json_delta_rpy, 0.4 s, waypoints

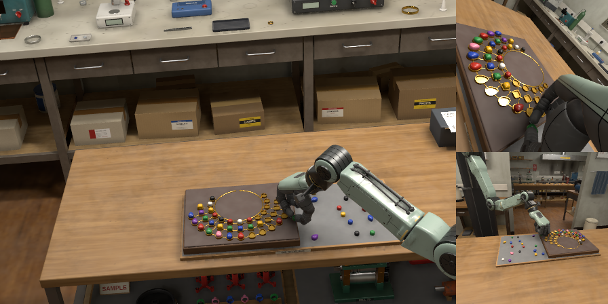R 638 269 48, 0 -1 -100, 97 24 0, 1, tips 22 41 129, 25 68 131, 8 53 77, -13 50 68. Camera -637 890 1216, 78 -28 -56, -38 -92 -7

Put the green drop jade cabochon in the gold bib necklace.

{"arm": {"position": {"x": -0.1, "y": 33.6, "z": 8.2}, "rotation": {"roll": 0.5, "pitch": 0.1, "yaw": 28.6}, "grip": 0.00, "thumb": {"thumb_x": 1.3, "thumb_y": 9.7, "thumb_z": -4.5}, "index": {"index_x": 1.9, "index_y": -8.9, "index_z": -4.6}, "middle": {"middle_x": 0.0, "middle_y": 1.9, "middle_z": -1.9}, "ring": {"ring_x": 0.0, "ring_y": 1.9, "ring_z": -0.8}}}
